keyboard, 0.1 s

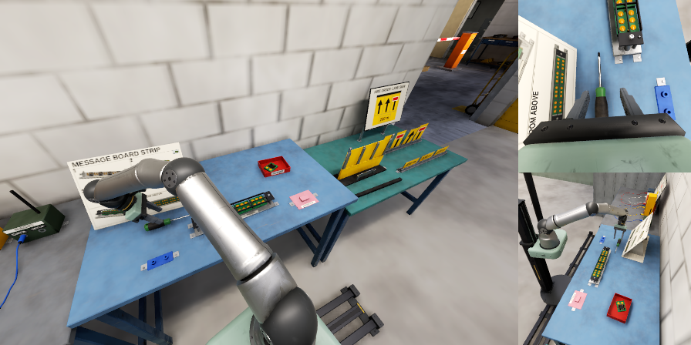R -412 631 459, 46 86 20, 42 -1 -91, 56. Base. Camera 714, 0 66 75, 100 0 0

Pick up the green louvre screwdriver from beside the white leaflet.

> a13 s3 i1 l1
